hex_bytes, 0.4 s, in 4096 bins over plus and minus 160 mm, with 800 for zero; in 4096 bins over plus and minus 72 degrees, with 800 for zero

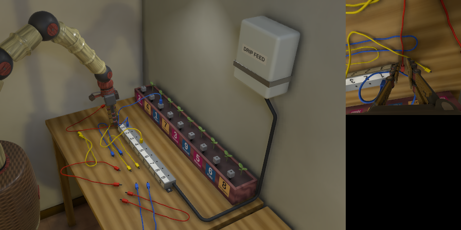R -261 1102 1578, 13 99 5, -34 -1 94, 21. Base. Camera 1141, 2 56 83, 100 -3 0

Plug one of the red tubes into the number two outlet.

7BC7F481E801800807D64800800800
